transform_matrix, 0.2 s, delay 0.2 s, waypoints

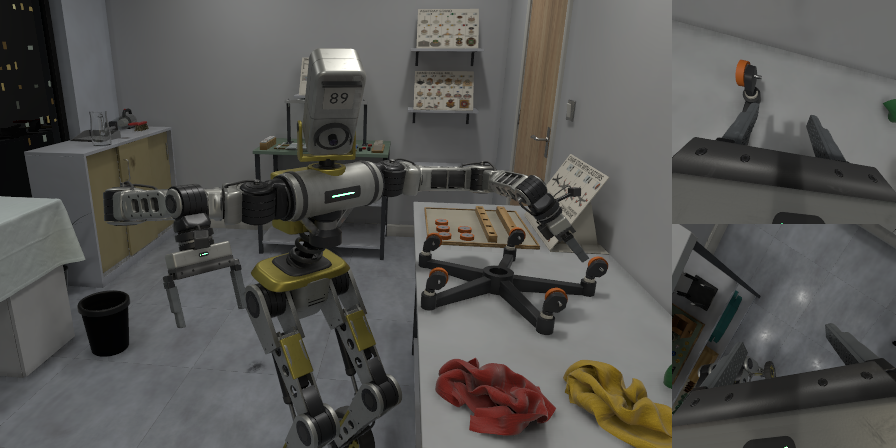R 317 -470 183, 37 0 -93, 0 -100 0, 110. L 523 455 151, 47 46 -76, 70 -71 0, 68. Base. Camera 1140 -818 634, -75 58 -31, 61 79 0
right matrix: 0.927 -0.003 0.375 0.317 -0.003 -1.000 0.000 -0.470 0.375 -0.001 -0.927 0.183; gripper: 0.110
left matrix: 0.536 0.704 0.465 0.523 0.536 -0.710 0.456 0.455 0.652 0.005 -0.758 0.151; gripper: 0.068
base: 0.000 0.000 0.000

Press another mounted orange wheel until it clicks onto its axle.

right matrix: 0.926 0.004 0.378 0.318 0.003 -1.000 0.002 -0.470 0.378 -0.001 -0.926 0.183
left matrix: 0.590 0.697 0.407 0.542 0.576 -0.717 0.393 0.344 0.566 0.002 -0.825 0.146
